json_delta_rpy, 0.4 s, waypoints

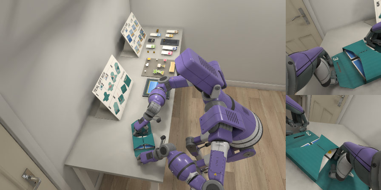R 507 66 -4, -4 12 -99, 92 40 1, 7, tips 17 31 105, 18 64 107, 6 43 74, -10 40 66. L 468 240 3, 9 -24 -97, -97 -23 -4, 10, tips 15 -29 106, 17 -65 108, 7 -43 74, -10 -40 66. Base. Camera 398 847 1163, 8 -70 -71, -100 -6 -4

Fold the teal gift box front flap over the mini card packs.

{"right": {"position": {"x": -1.1, "y": -0.7, "z": -8.3}, "rotation": {"roll": -0.3, "pitch": 0.4, "yaw": 0.0}, "grip": 0.11, "thumb": {"thumb_x": 0.1, "thumb_y": -1.8, "thumb_z": 1.5}, "index": {"index_x": -0.2, "index_y": -0.8, "index_z": 0.5}, "middle": {"middle_x": -0.1, "middle_y": 0.0, "middle_z": -0.8}, "ring": {"ring_x": 0.0, "ring_y": 0.0, "ring_z": -1.0}}, "left": {"position": {"x": 2.2, "y": -8.0, "z": 10.3}, "rotation": {"roll": 1.4, "pitch": -0.1, "yaw": 0.0}, "grip": 0.11, "thumb": {"thumb_x": 5.0, "thumb_y": -0.2, "thumb_z": -0.1}, "index": {"index_x": -0.2, "index_y": 0.0, "index_z": -0.1}, "middle": {"middle_x": -0.1, "middle_y": 0.0, "middle_z": 0.1}, "ring": {"ring_x": 0.0, "ring_y": -0.1, "ring_z": 0.3}}, "base": {"forward": 0.1, "left": -0.2, "turn_left": 0.0}}
